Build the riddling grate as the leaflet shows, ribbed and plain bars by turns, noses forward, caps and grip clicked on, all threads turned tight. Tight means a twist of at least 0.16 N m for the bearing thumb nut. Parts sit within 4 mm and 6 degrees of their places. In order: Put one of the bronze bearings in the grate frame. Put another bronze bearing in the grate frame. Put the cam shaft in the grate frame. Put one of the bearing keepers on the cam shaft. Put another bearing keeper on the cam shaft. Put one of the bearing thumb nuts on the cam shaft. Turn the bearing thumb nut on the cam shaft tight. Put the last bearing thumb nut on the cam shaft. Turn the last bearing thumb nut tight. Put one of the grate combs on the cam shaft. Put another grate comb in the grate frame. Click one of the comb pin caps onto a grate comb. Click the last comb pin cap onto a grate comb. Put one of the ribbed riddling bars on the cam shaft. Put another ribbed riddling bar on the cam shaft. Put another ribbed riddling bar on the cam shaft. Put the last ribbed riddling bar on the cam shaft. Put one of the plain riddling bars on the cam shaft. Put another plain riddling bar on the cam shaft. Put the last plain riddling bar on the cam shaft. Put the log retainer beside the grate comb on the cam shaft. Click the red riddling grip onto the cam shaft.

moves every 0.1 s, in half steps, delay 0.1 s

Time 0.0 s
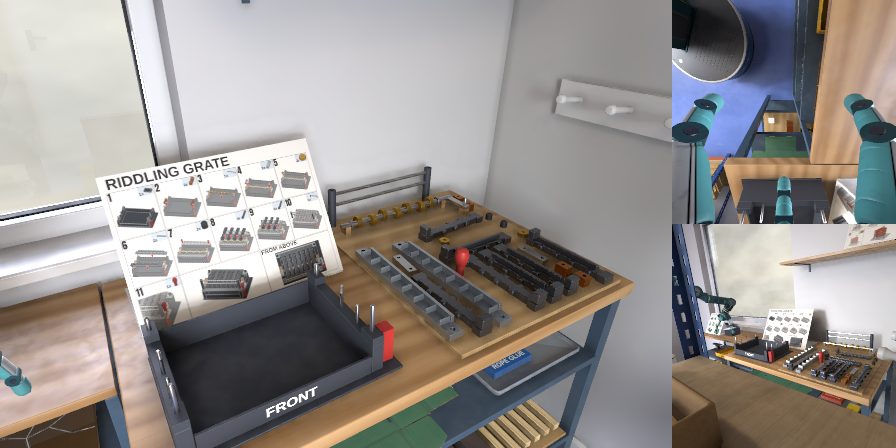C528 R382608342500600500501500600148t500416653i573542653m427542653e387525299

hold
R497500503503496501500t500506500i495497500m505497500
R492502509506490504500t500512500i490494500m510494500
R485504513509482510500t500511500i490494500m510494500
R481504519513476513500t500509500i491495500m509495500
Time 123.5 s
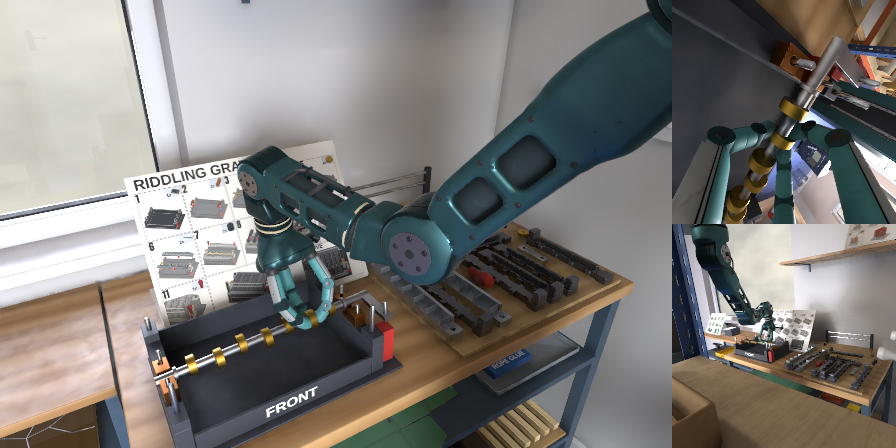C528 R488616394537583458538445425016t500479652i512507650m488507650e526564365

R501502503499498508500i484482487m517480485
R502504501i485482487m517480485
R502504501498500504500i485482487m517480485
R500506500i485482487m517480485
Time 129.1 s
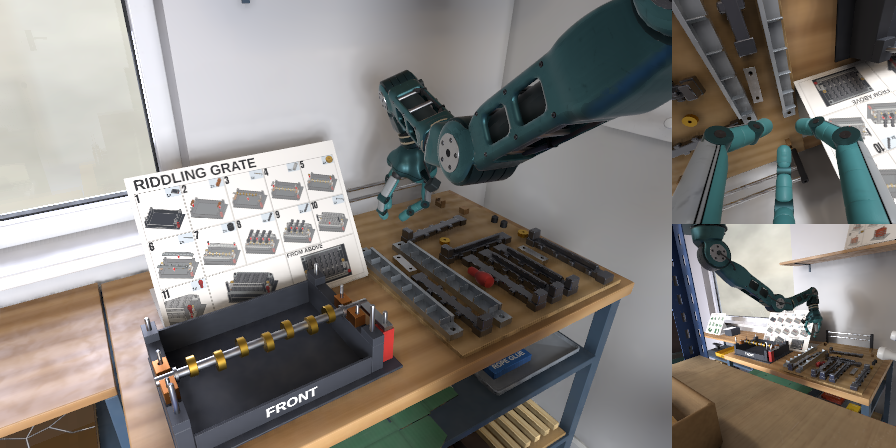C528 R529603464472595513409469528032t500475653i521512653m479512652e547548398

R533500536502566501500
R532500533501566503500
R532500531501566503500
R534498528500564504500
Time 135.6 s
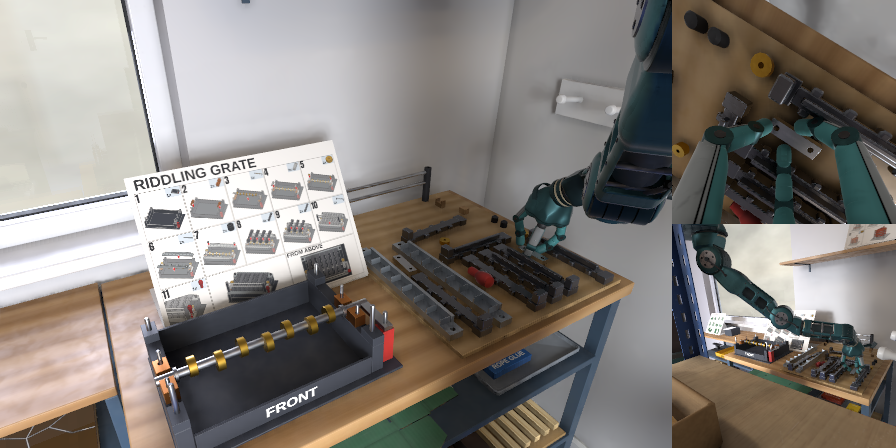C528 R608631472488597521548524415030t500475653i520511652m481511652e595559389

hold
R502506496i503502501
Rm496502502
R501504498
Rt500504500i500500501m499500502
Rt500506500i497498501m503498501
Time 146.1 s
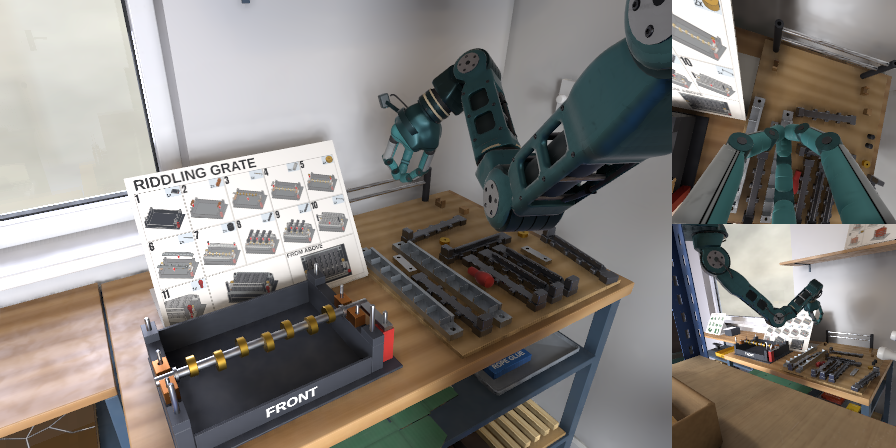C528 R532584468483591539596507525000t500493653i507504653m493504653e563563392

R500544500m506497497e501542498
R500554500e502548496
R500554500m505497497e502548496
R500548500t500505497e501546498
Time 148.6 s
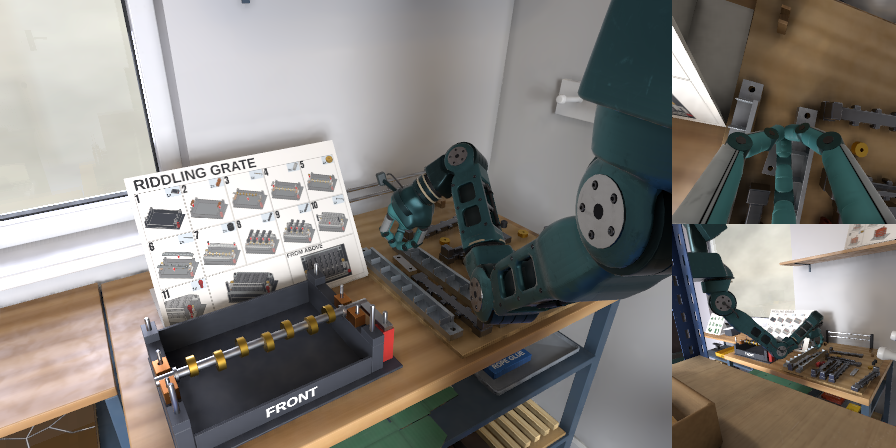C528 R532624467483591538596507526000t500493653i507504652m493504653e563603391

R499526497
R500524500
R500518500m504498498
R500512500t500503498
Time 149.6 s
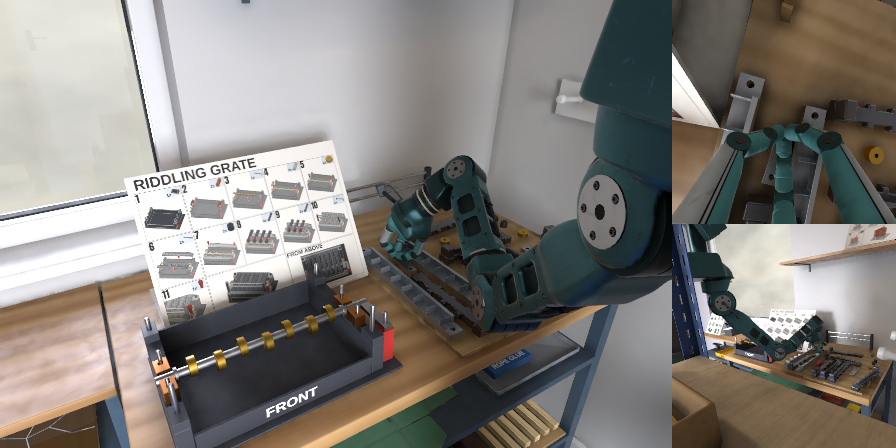C528 R532630467483590539596507526000t500492653i507504652m494503651e563605389

R493508512
R489508521
R486508527t500503498m501499499
R485508530
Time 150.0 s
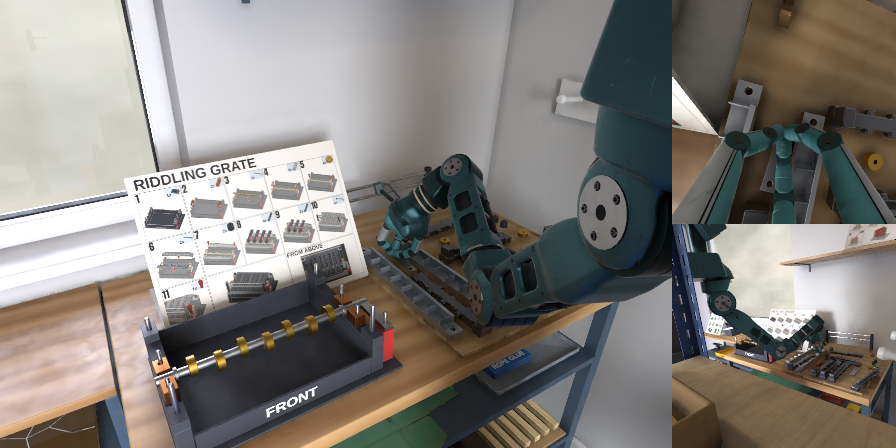C528 R531630470483591539596507526000t500492652i507504652m494504651e562604391

R482508532
R481504533
R483500534
R484498532
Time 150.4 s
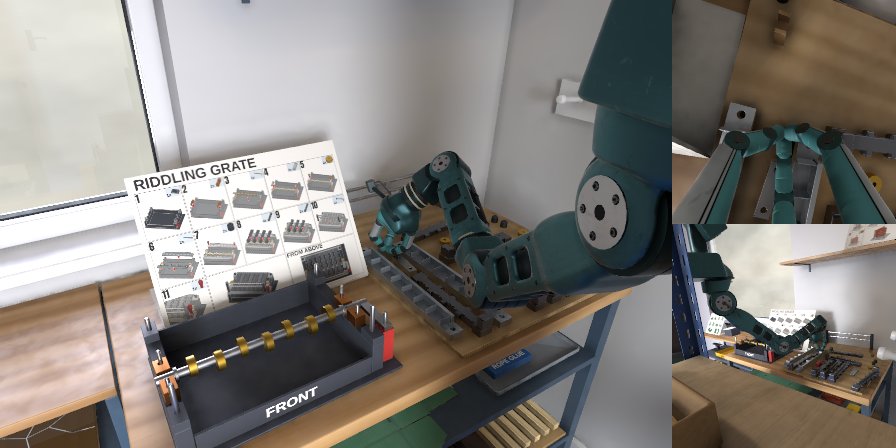C528 R527631476483591538596507526000t500492652i507504652m493504652e561599395

R484498532
R483498534t500499500i498499500m499501501
R483498534
R484500532
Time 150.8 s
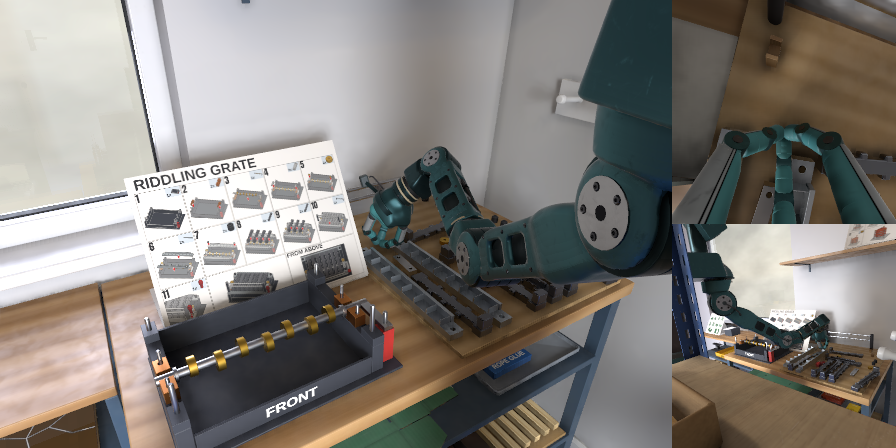C528 R524631483483591538596507526001t500491652i507504652m492505652e559593401

R484500532i498499500m501500501
R485500530
R486498527i498499500m502499500
R489500521t500506495i488493492m511494492
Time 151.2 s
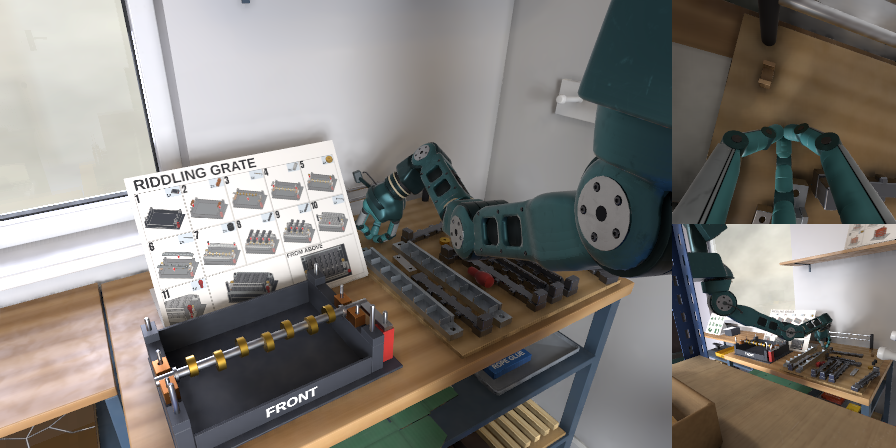C528 R521631490483591538596507526002t500491652i507504653m492505653e557584407

R491498516t500516489i476486481m522487481
R497488507t500518487i473485477m525486478
R500474500t500511493i481489486m516491487
R504464495t500504498i490494493m508496495
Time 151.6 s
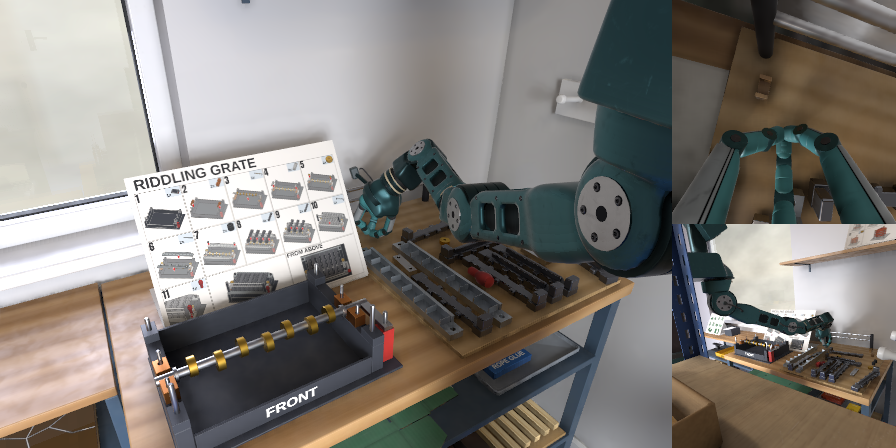C528 R519629493483591538596507526000t500493649i505503652m494503651e556578410

R505458493t500497501i498499499m499500500
R504458495
R502468496t500498500i498499498
R501482498
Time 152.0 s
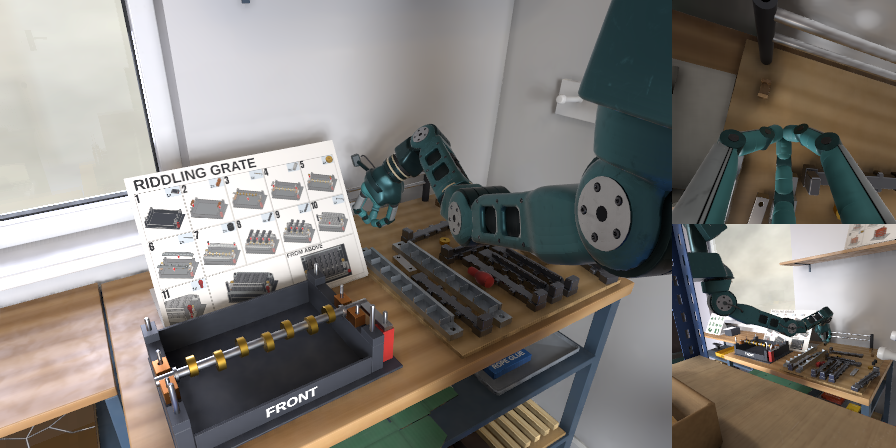C528 R520621492483591539596507526001t500490651i506503652m492505651e556579409

Rt500509495i486492490m513493491
Rt500519488i475486479m523486480
Rt500522485i471483473m528484474
Rt500515490i477487480m521488482
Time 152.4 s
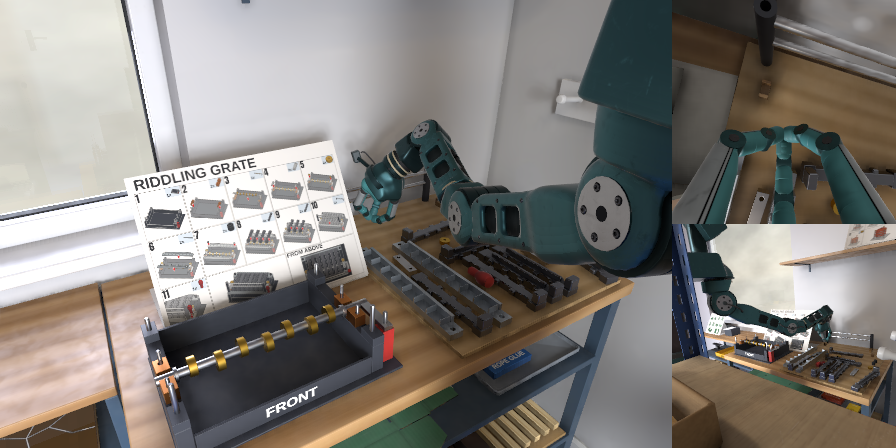C528 R520620491483591538596507526000t500493648i505503650m494503649e556579409

Rt500508495i484491488m513492490
Rt500501499i492496495m505497497
Rt500495502i500500499m497501501
Ri500500499
hold
Rt500503499i495497497m504498498
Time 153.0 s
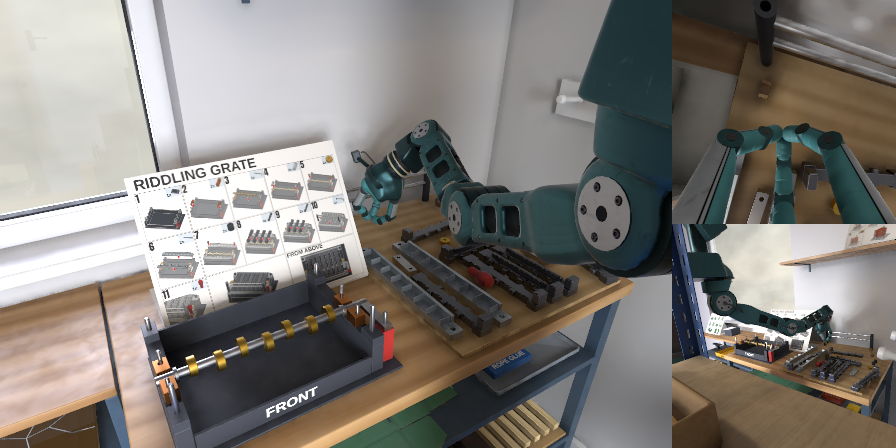C528 R520620491483591538596507526003t500488650i506504650m491505650e556579409

Rt500515492i483490488m516491488
Rt500524486i474485477m526485477
Rt500521487m524486478
Rt500513492i482490485m516491487
Rt500506496i489494493m509495494
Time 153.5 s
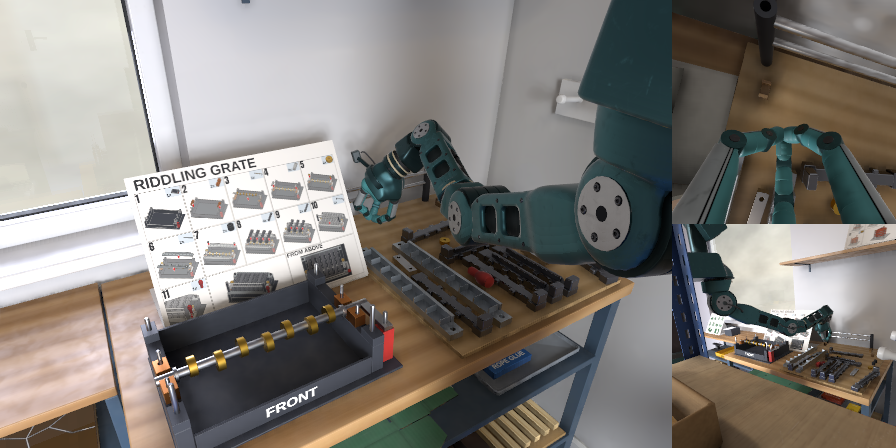C528 R520620491483591538596507526000t500493649i505503649m494504648e556579409

Rt500500499i497499499m501500500
Rt500496501i502501501m496502502
hold
Rm498501501
Rt500506498i493496496m507496496
Rt500516492i480489486m520488487
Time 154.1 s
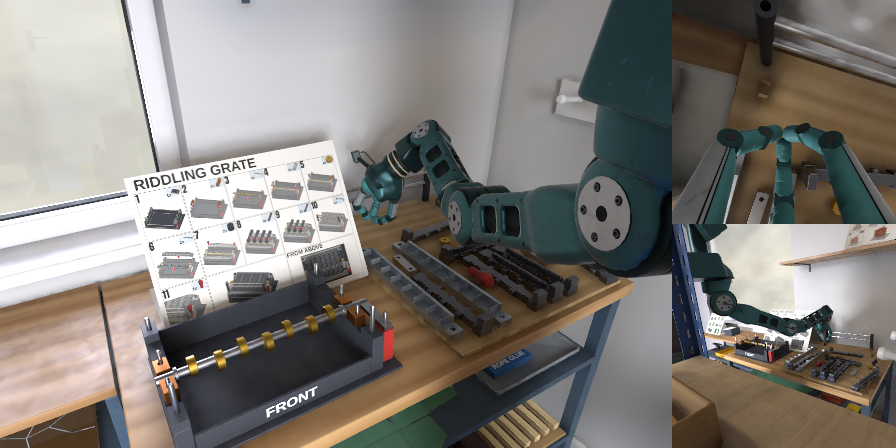C528 R520620491483591538596507526004t500489650i507504650m490506650e556579409

Rt500524485i472484475m529483476
Rt500519488i476486479m523487481
Rt500512493i483490487m515491489
Rt500505497i490494494m508496495
Rt500498500i498499499m500500501
Rt500496501i501501501m497502502
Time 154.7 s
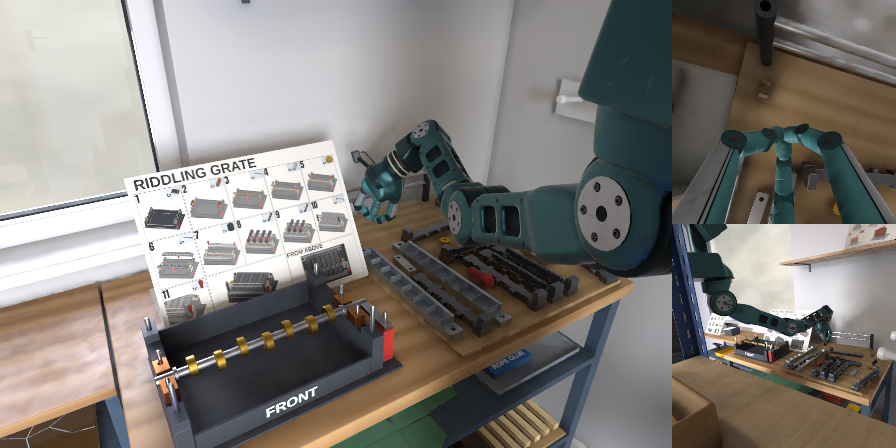C528 R520620491483591538596507526000t500493649i505503650m494504649e556579409

hold
hold
Rt500511495i487493491m512493491
Rt500521488i476486480m524486480
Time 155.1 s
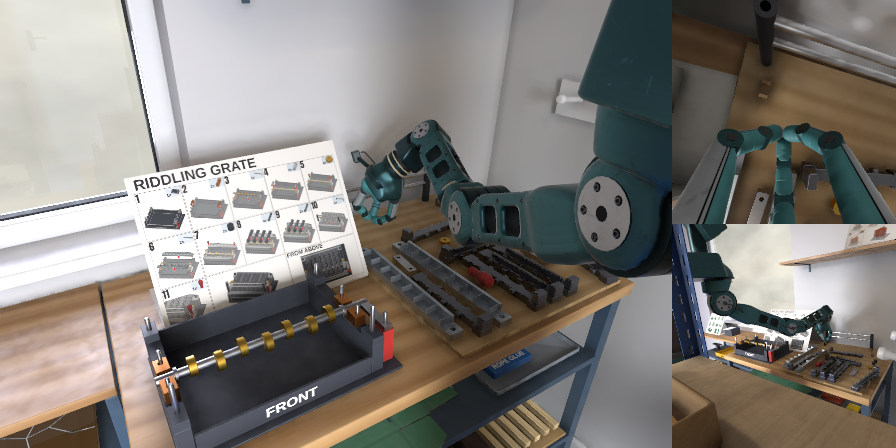C528 R520620491483591538596507526003t500489650i507504651m491505650e556579409

Rt500523485i473484474m527484475
Rt500515490i480488483m519489485
Rt500508495i487492491m511493492
Rt500502499i495497497m503498498
Rt500496502i502501502m497502503
Rm497502502
hold
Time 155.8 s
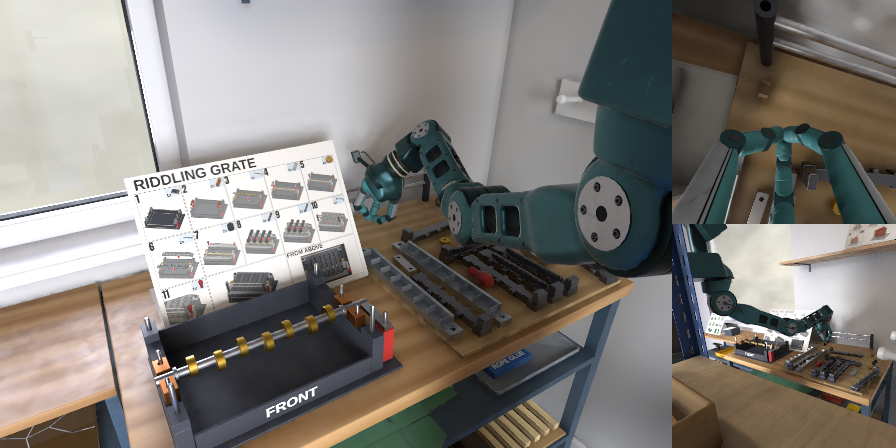C528 R520620491483591538596507526000t500491650i506504650m493504649e556579409

Rt500507496i490494494m509495494
Rt500518490i478487483m522487484
Rt500524485i471484474m528484476
Rt500517489i477487480m522487482
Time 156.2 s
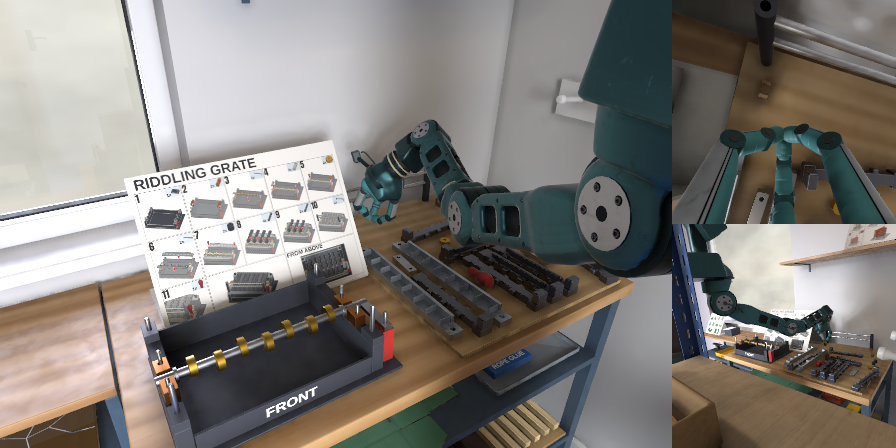C528 R520620491483591538596507526000t500493649i505503650m494503648e556579409

Rt500510493i484491488m514492490
Rt500504497i492495494m506496496
Rt500497501i500500501m498501501
Rt500497501i501501501m497502502
hold
Rt500501499i497498498m502499499
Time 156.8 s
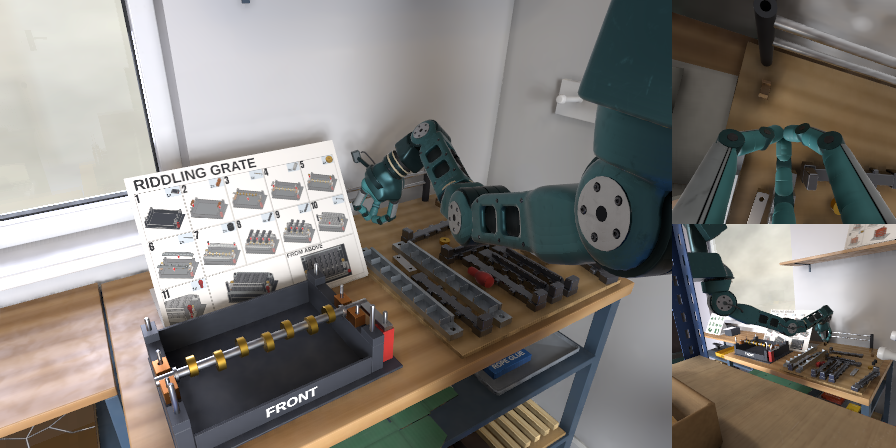C528 R520620491483591538596507526003t500490650i507504651m491505650e556579409

Rt500512493i484491488m516491489
Rt500522487i474485477m526485478
Rt500521487i474485476m525485478
Rt500514492i481489485m518490487
Rt500507496i488493492m510494493
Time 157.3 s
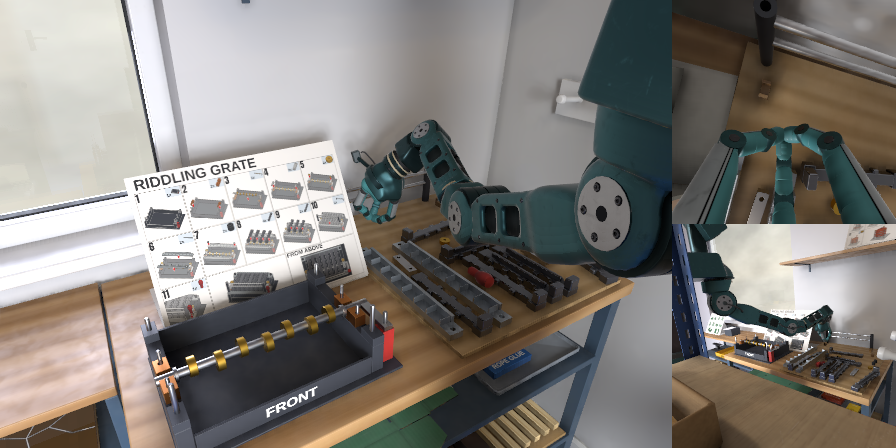C528 R520620491483591538596507526000t500493649i506503650m494504648e556579409

Rt500501500i496498498m502499499
Rt500496502i502501502m497502502
Ri501501501
hold
R502500496t500507496i490494493m509495494
R505500489t500518490i478487483m522487484
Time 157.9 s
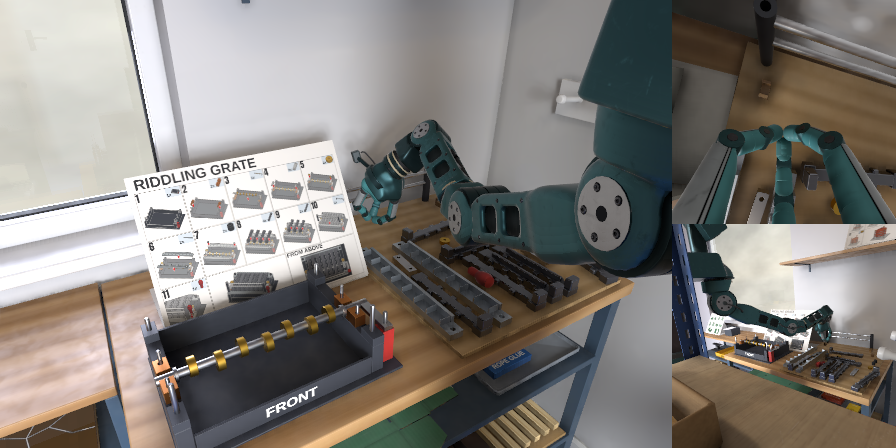C528 R520620491483591538596507526003t500489650i507504651m491505650e556579409

R511500479t500524485i471484474m528484476
R515500470t500517489i477487481m522487483
R519502460t500510493i484491488m514492490
R526504450t500504497i492495495m507496496
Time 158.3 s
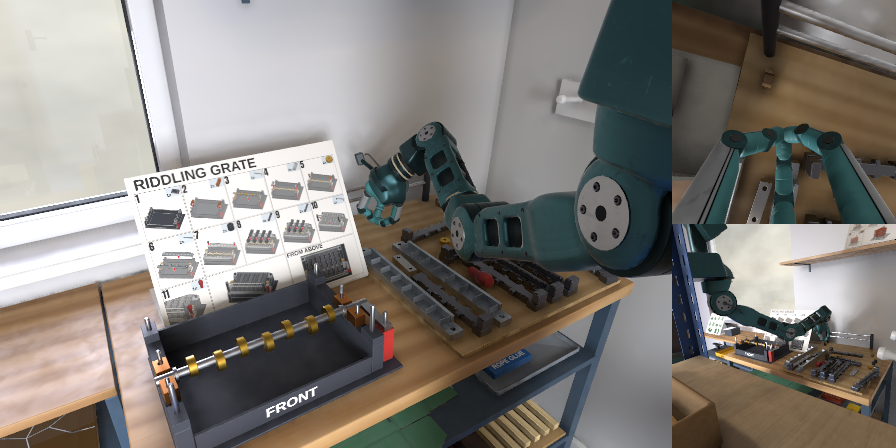C528 R522620486483591539596507526000t500493649i505503650m494503648e557585406

R529508443t500497501i500500501m499501501
R531512437t500497501i501501501m497502502
R530518439m498501501
R527526448t500501499i497498498m502499499
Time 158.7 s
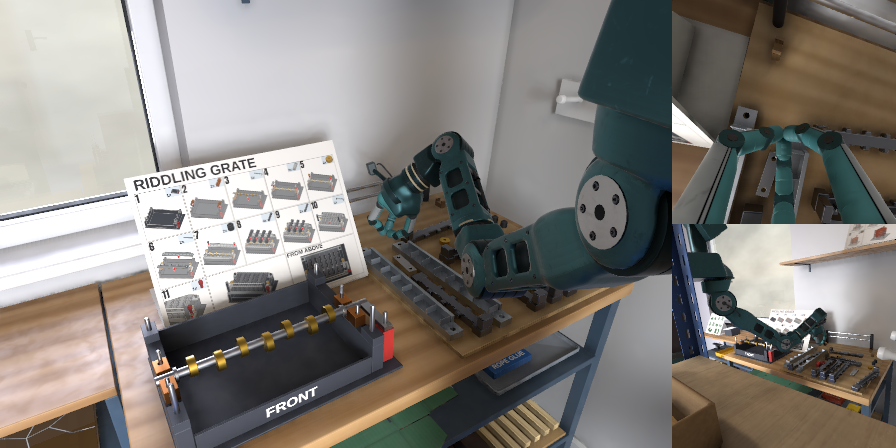C528 R528622474483590539596507526002t500490650i507504651m492505650e560596398

R518534462t500513493i485491488m515492489
R511538481t500522487i475485477m525486478
R502534494t500521487i475485476m524486478
R500528500t500514492i482490485m517490487
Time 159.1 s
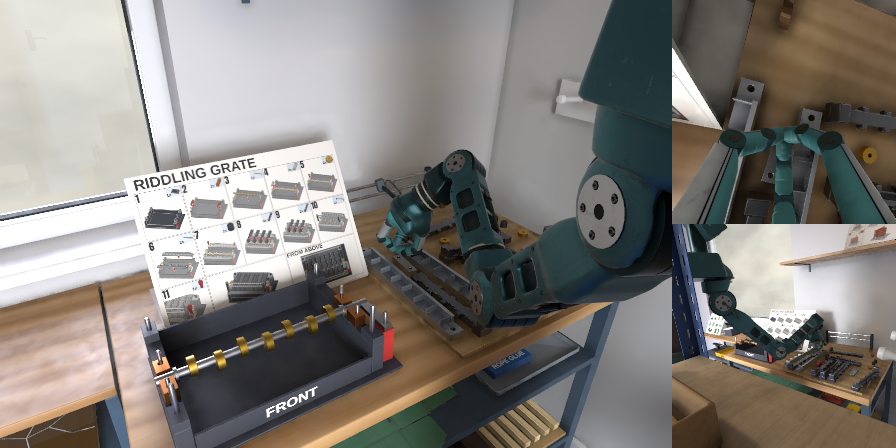C528 R532628468483591539596507526000t500493648i505503649m494503648e563604390

R500518500t500507496i489494493m509495494
R500508500t500500499i497498498m501499499
Rt500496502i502501502m496502503
Rt500497501i502501501
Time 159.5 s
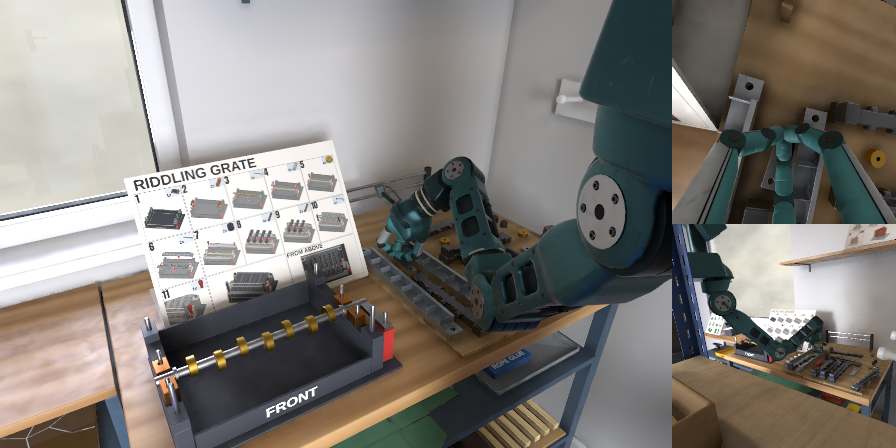C528 R532631468483590539596507526000t500492649i506504650m494504648e563605389

hold
Rt500503498i496498497m501500500
R498508506t500513492i484491487m512493491
R495508511t500521486i474485476m522488481
R490506518t500517490i479488482m517490486
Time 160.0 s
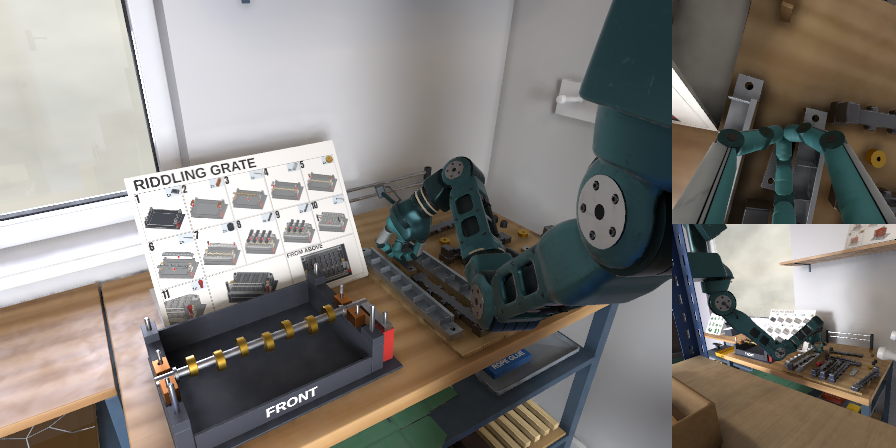C528 R532631468483591539596507526000t500491649i507504650m495503647e563605390

R489506521t500509494i487492490m510494493
R487506525t500502499i494497497m503498499
R486504529t500496502i502501502m495503504
R485504530t500496502i502501502
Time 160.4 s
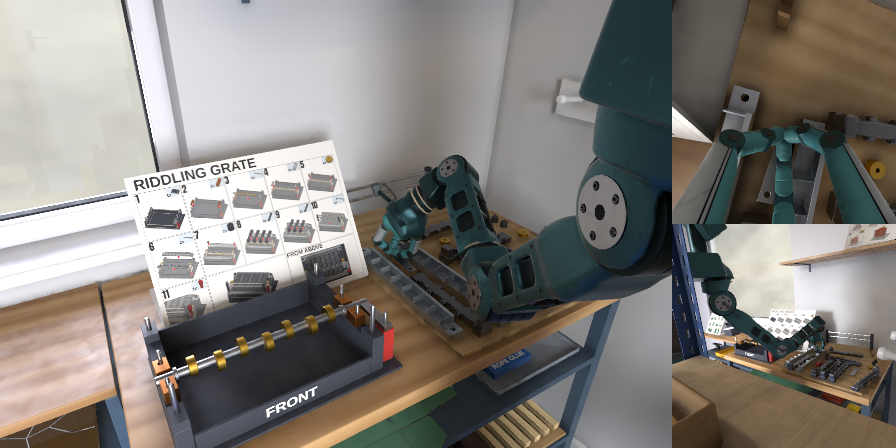C528 R530631472483591538596507526000t500492648i507504649m495503646e562602392

R483504530
R483504530t500503499i496498498m501499500
R485502530t500514493i483490488m515491490
R485498530t500523486i472484476m527485478
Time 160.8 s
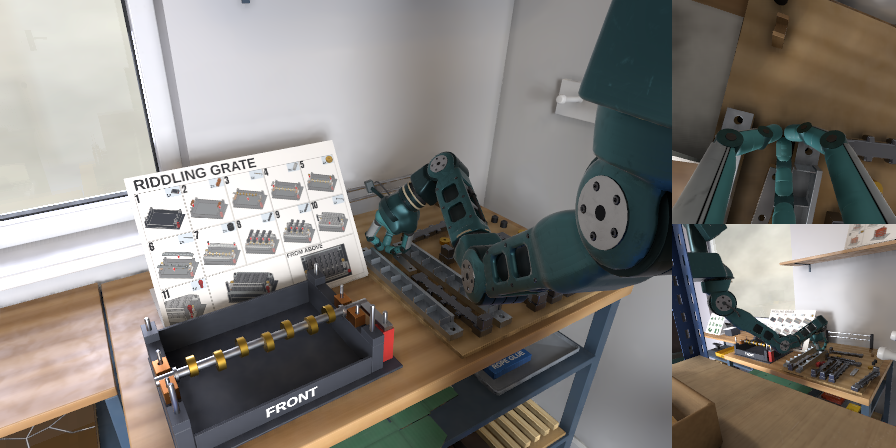C528 R527632478483591538596507526003t500489650i508505650m492505649e560597397

R486498529i474485478m525486479
R486498529t500513492i482489486m517490487
R486500529t500506496i489494493m509495494
R486500529t500500499i497498499m501499500
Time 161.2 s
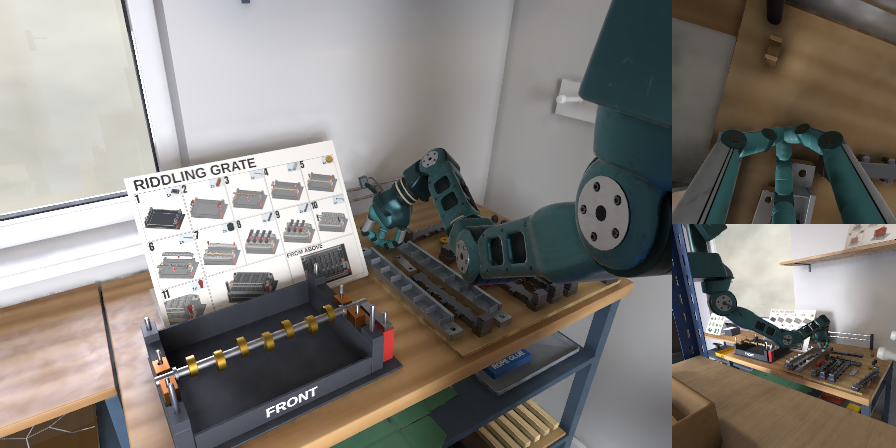C528 R524632484483591538596507526000t500493649i505503649m494503648e558591402

R486500529t500497501i502501501m497502502
R488498528
R490498524
R489498519t500508496i489493493m510494493
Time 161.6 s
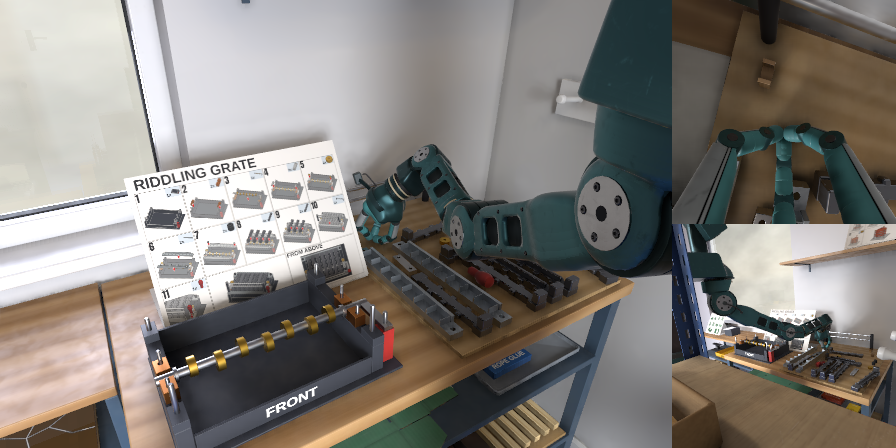C528 R521632490483591538596507526002t500490650i507504650m492505650e557583407

R492498514t500518490i477487482m523487483
R497490507t500523485i471484475m528484476
R499478502t500517490i478487482m521488483
R505462493t500510495i485491490m514492491
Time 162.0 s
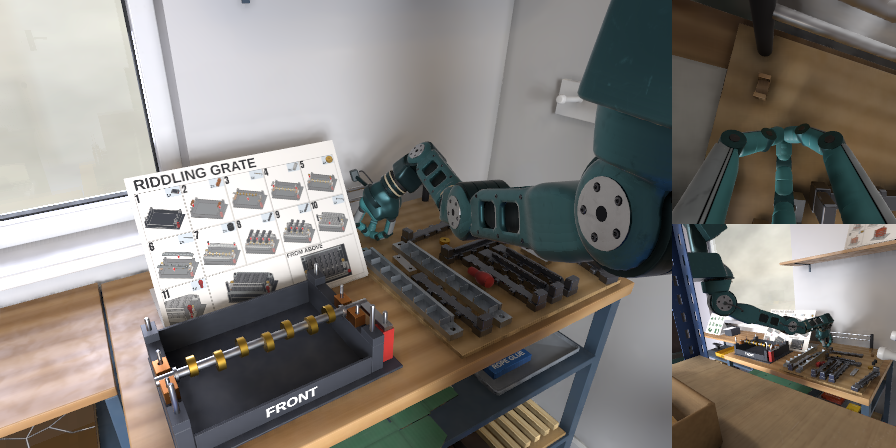C528 R519631493483591538596507526000t500493649i505503649m494503648e556577410

R508456486t500503498i493496496m506497497
R510460482t500497501i501500501m498501502
R507468488t500497501m498501501
R505482493
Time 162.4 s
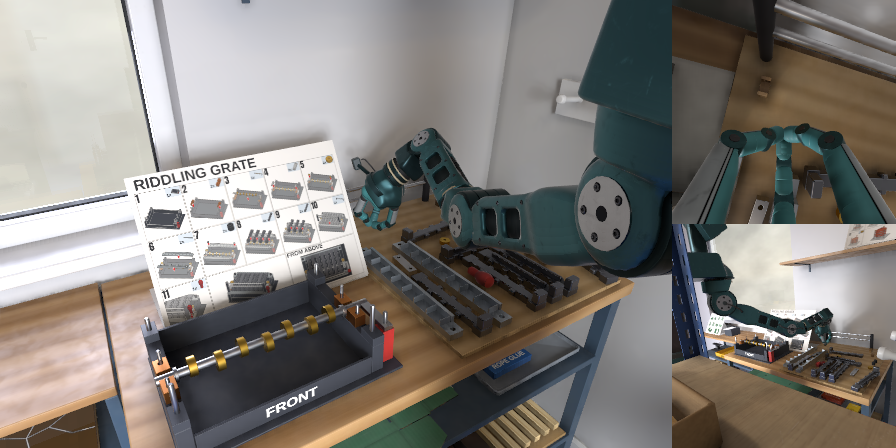C528 R520623491483591539596507526000t500492650i506504650m493504649e556581408

Rt500503499i496498498m503498498
Rt500514492i484491487m516491488
Rt500522485i474485476m526485477
Rt500519487i476486478m523487479
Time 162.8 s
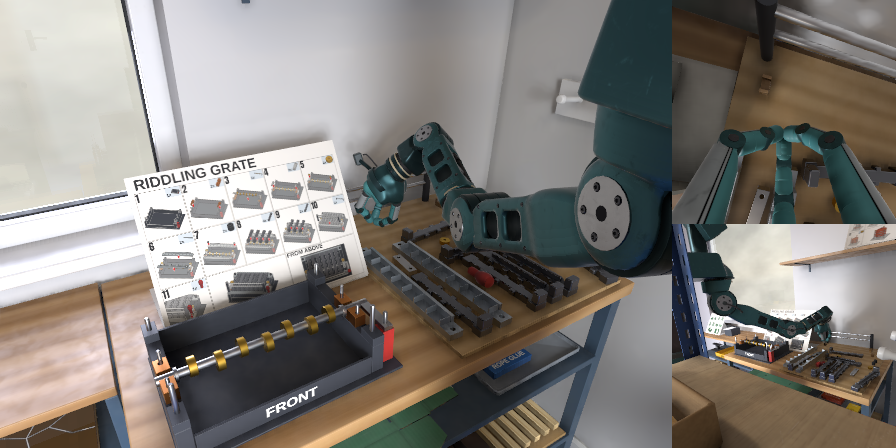C528 R521621490483591538596507526000t500492650i506503650m493504649e557581408

Rt500512492i483490487m516491488
Rt500505497i491495494m508495495
Rt500499501i499499500m500500501
Rt500496502i502501502m497502502
Rt500497501
hold
Rt500510495i488493492m512493493
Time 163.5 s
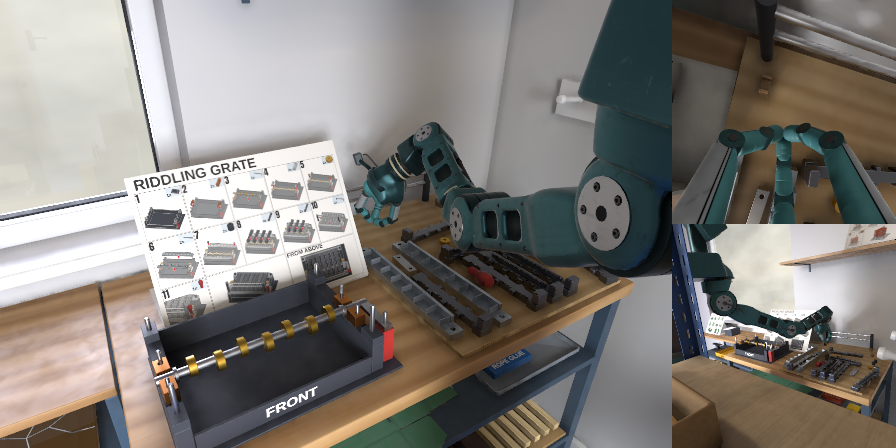C528 R521621490483591538596507526003t500489650i507504651m491505650e557581408

Rt500520488i476486480m524486482
Rt500523485i472484474m528484476
Rt500516490i478488482m520488484
Rt500509495i486492490m513493491
Rt500503498i494496496m505497497
Rt500497501i501501501m497502501
Rt500497501m497501501
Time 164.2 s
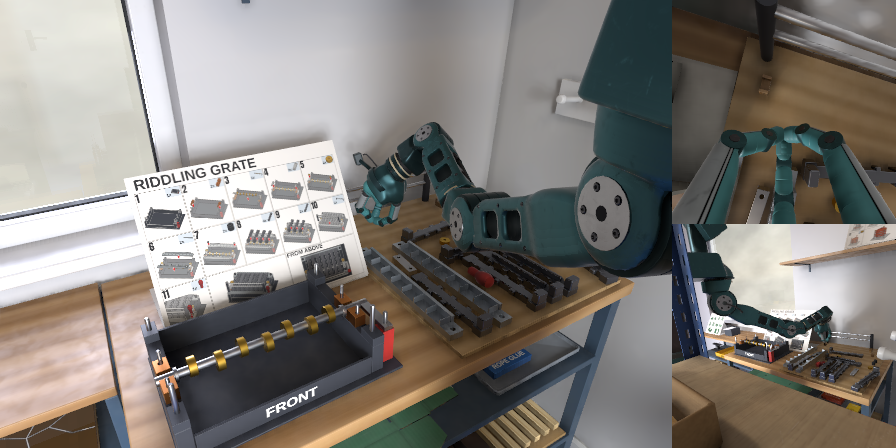C528 R521621490483591538596507526000t500493649i506503649m494504649e557581408

Rm498501501
Rt500503499i495497497m505497498
Rt500514492i482490487m518490488
Rt500523485i472484475m527484476
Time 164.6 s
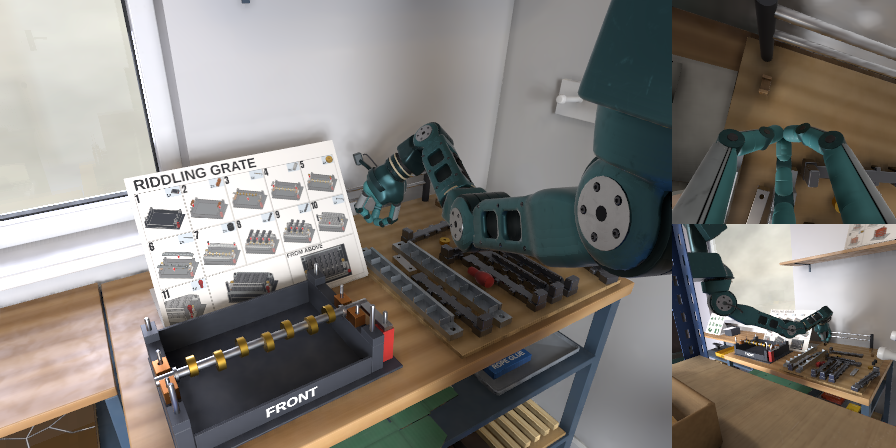C528 R521621490483591538596507526000t500491650i506504650m493504649e557581408

Rt500519487i475486478m524486479
Rt500512493i483490487m516491488
Rt500505497i490494494m508495495
Rt500499500i498499499m501500500
Rt500496501i502501501m497502502
Rt500497501
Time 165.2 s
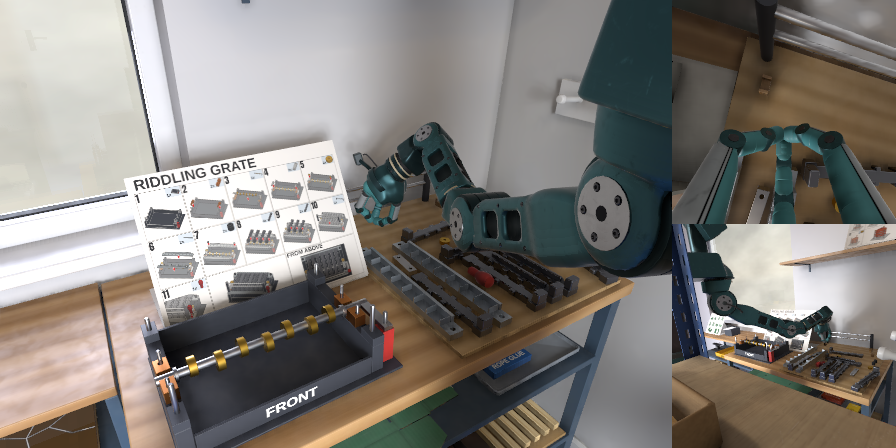C528 R521621490483591538596507526000t500491649i506504650m493504649e557581408

hold
Rt500506498i492496496m507496496
Rt500516492i480488486m520489486
Rt500524485i471483474m529484475
Ri473484475
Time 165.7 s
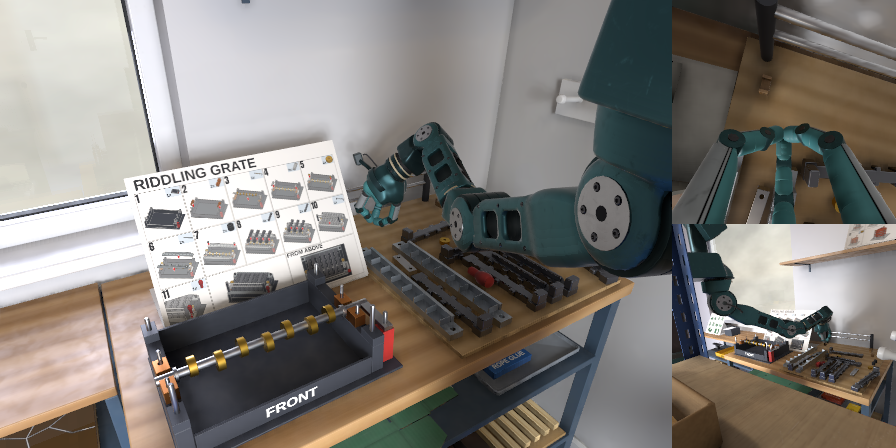C528 R521621490483591538596507526000t500492649i506503650m493504649e557581408

R502500494t500491502i506504502m492504502
R506500487t500492502i505503502m493504502
R509500478i505503501
R515500470t500500499i499499498m501499499
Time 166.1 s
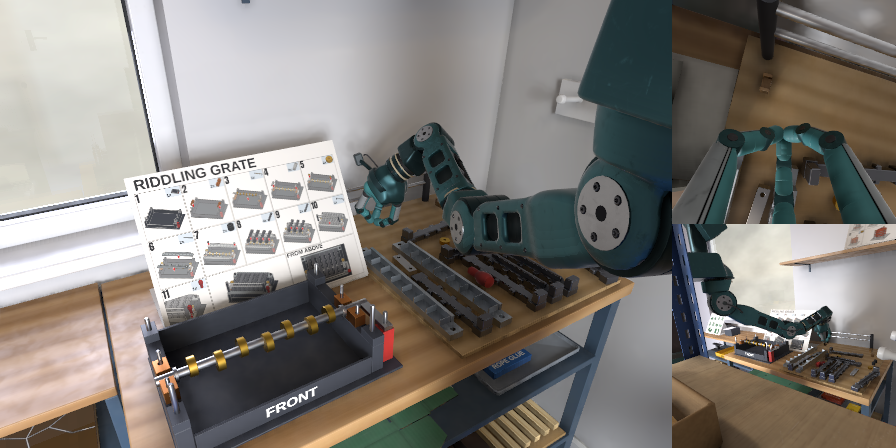C528 R522621489483591539596507526004t500489650i508504650m491505649e557583407

R519502460t500513493i484491489m516491490
R522504453t500522486i474485478m527485479
R525506446t500520487i476486479m525486479
R528510440t500513492i482489486m518490486
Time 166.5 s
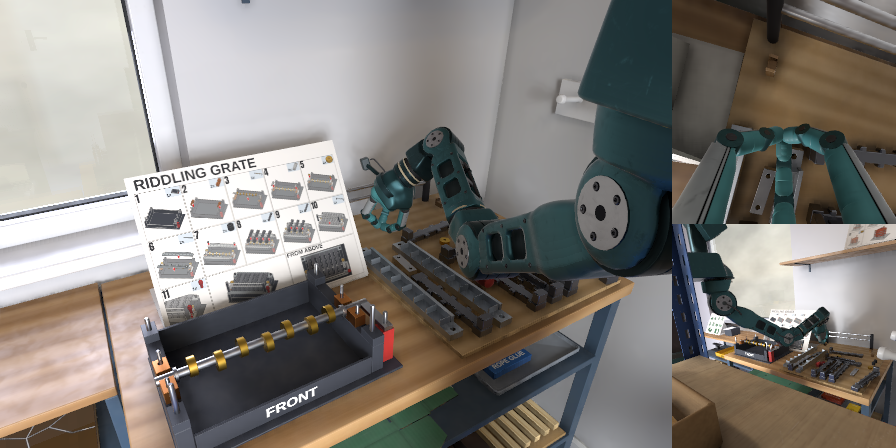C528 R525621481483591539596507526000t500492647i505503647m494504647e559592402

R529516443t500506497i489494493m510494493
R522524453t500500501i497498498m502499498
R516530468t500494503i505503503m494503503
R507534483t500494503
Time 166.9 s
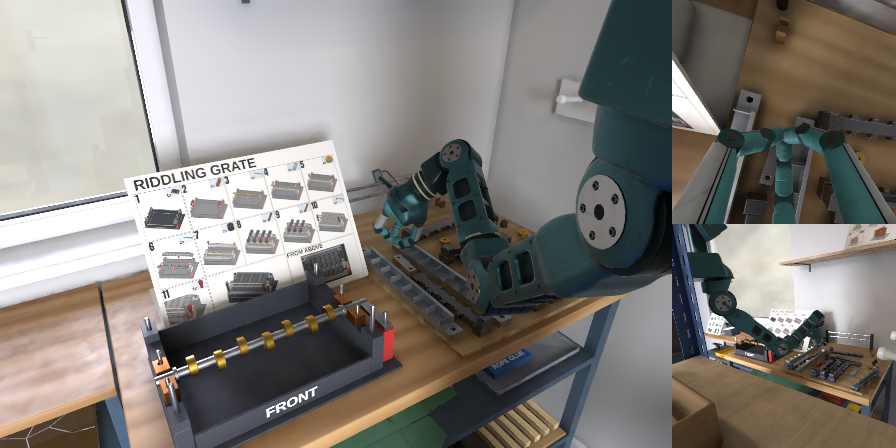C528 R531624470483590539596507526000t500492648i506503648m493504647e562602393

R502532496
R500526500t500507497i491495495m509495495
R500514500t500518490i478487484m522488485
R500508500t500523485i472484477m526485479
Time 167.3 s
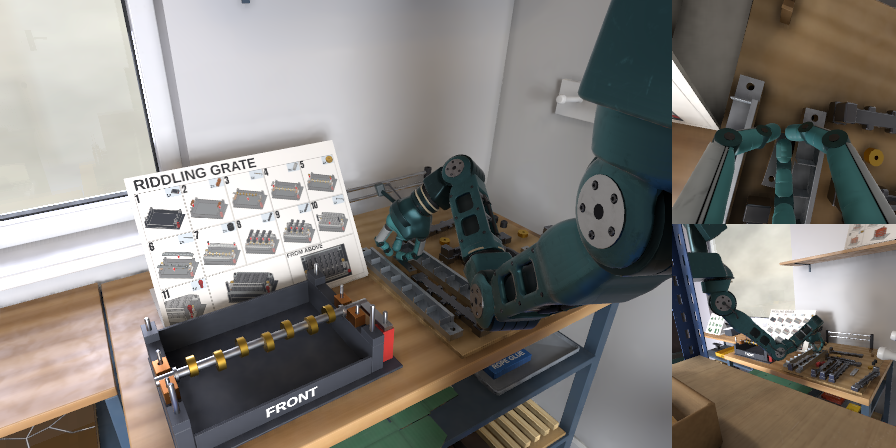C528 R532630468483591539596507526005t500488650i508505649m491505649e563605389

Rt500517489i477487481m521488483
Rt500510494i485491489m513492491
Rt500503498i492495495m506497497
Rt500497501i500500501m498501501
Rt500494502i504502502m494504503
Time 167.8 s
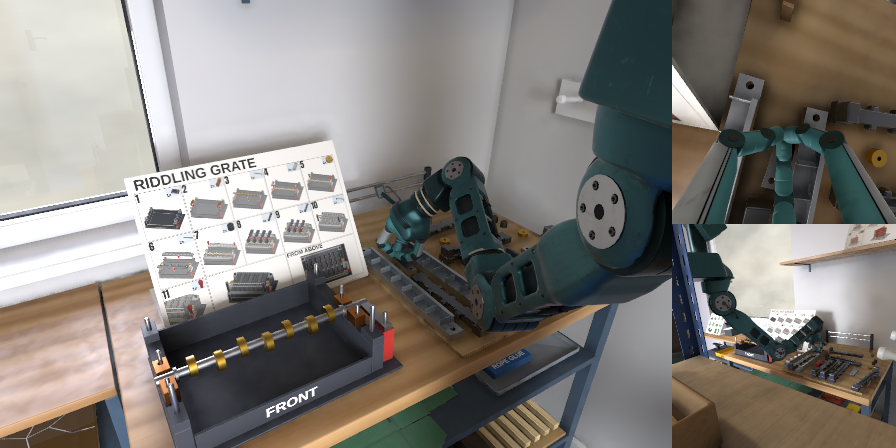C528 R532631468483591539596507526000t500492648i506503648m494503647e563605389

Ri504502502
Rt500501500i499499499m498501501
Rt500513494i485491489m511494493
Rt500522487i474485478m521488483
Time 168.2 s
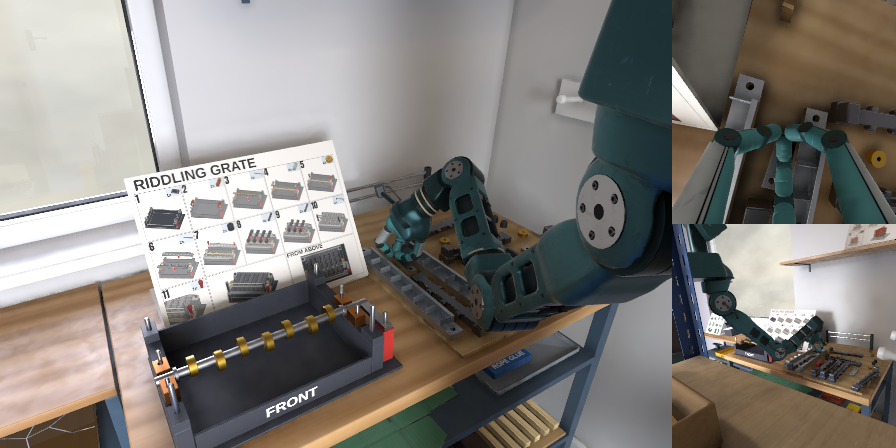C528 R532631468483591539596507526003t500489650i508505650m494504647e563605389

Rt500520487i475485478m522487482
Rt500513491i481489485m516491488
Rt500507496i488493492m509495495
Rt500500499i496498498m501499500
Rt500494502i504502502m493504504
Ri504502502m493504504
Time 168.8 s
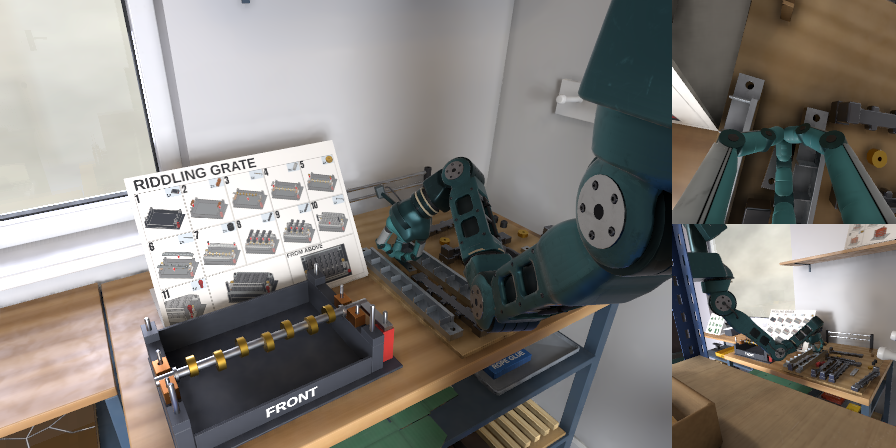C528 R532631468483591539596507526000t500492648i506504649m495503646e563605389

Rt500496502
Rt500507497i492495494m504498497
Rt500518490i479488483m516491488
Rt500523486i473485477m522487482
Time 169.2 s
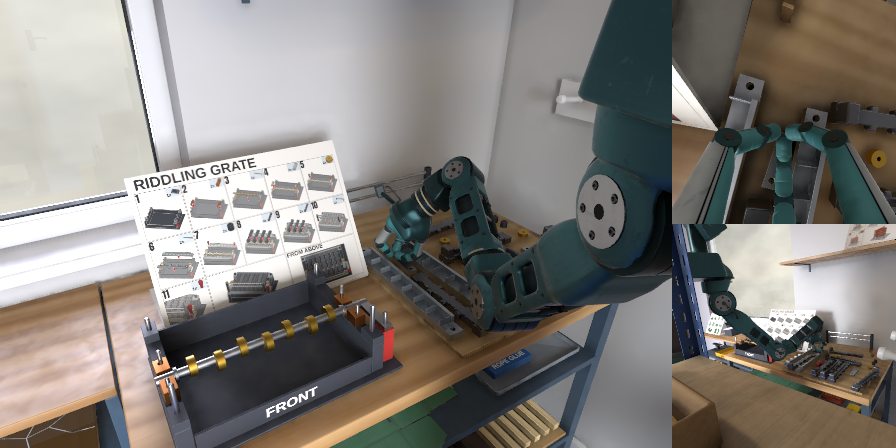C528 R532631468483591539596507526003t500488650i509505650m494504647e563605389

Rt500517490i478487482m519489485
Rt500510494i485492489m512493492
Rt500503498i493496496m504498498
Rt500497501i501500501m497502503
Rt500494503i505503503m492504505
